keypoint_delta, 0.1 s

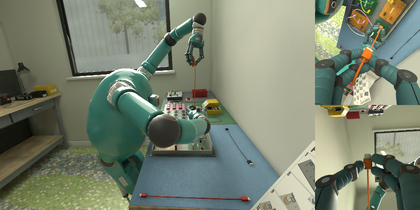R 185 306 910, 8 -2 100, -100 0 8, 10, tips 0 -13 146, 12 14 147, -12 13 147. L 194 60 953, -20 93 -32, 91 29 28, 0, tips 0 9 145, 12 -15 147, -12 -1 143. Base. Camera 501, -2 28 96, 100 8 0

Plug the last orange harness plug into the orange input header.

R500499500504501499495502500t500497500i500503500m500503500 L500500500500501501500501501t500491496i500513496m500501499 B500500500
